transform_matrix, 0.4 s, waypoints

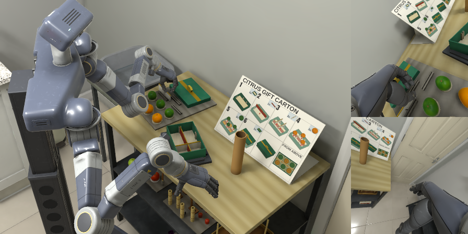R 422 -408 1241, 0 0 -100, 100 0 0, 96, tips 15 -12 123, 21 106 124, 4 106 125, -13 107 122, -28 104 102. L 457 445 1007, 0 0 -100, -100 5 0, 13, tips 16 -33 124, 23 -61 126, 6 -61 125, -10 -40 66, -21 -39 59. Base. Camera 215 -1300 2335, 12 75 -65, 99 -15 0
right matrix: 0.000 1.000 -0.002 0.422 1.000 0.000 0.002 -0.408 0.002 -0.002 -1.000 1.241; gripper: 0.096; thumb: 0.015 -0.012 0.123; index: 0.021 0.106 0.124; middle: 0.004 0.106 0.125; ring: -0.013 0.107 0.122; little: -0.028 0.104 0.102
left matrix: -0.054 -0.999 0.004 0.457 -0.999 0.054 -0.005 0.445 0.004 -0.004 -1.000 1.007; gripper: 0.013; thumb: 0.016 -0.033 0.124; index: 0.023 -0.061 0.126; middle: 0.006 -0.061 0.125; ring: -0.010 -0.040 0.066; little: -0.021 -0.039 0.059
base: 0.000 0.000 0.000

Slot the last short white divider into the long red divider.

right matrix: 0.000 1.000 -0.001 0.422 1.000 0.000 0.001 -0.408 0.001 -0.001 -1.000 1.241
left matrix: 0.250 -0.968 0.002 0.449 -0.968 -0.250 -0.001 0.520 0.002 -0.002 -1.000 1.001; gripper: 0.012; thumb: 0.016 -0.033 0.125; ring: -0.010 -0.040 0.065; little: -0.022 -0.040 0.059
